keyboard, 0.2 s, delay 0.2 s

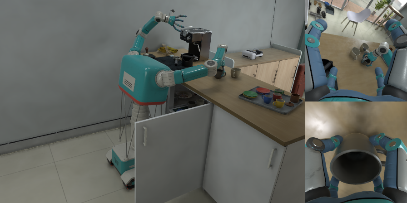R 565 731 2088, 0 100 0, 56 0 -83, 61, tips 0 -37 123, 37 0 123, 0 37 123, -38 0 123. L 268 379 2350, 97 24 2, 24 -95 -22, 120, tips 0 67 123, 66 0 123, 0 -66 123, -67 0 123. Base. Camera 1618, 1 43 90, 100 -3 0

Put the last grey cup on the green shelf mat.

R> r19 i2 l3 x15
